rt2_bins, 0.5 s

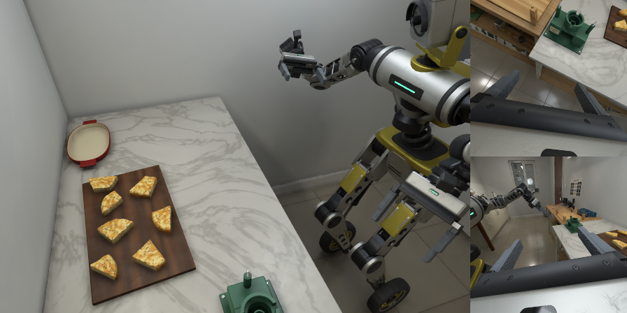R 313 -199 289, 31 95 -7, 94 -30 18, 110. L 432 339 206, 61 9 -78, 14 -99 0, 110. Base. Camera 919 576 760, -33 -70 -64, -91 42 0

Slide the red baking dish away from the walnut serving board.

0 128 128 128 128 128 128 0 128 128 128 128 128 128 0 180 128 128
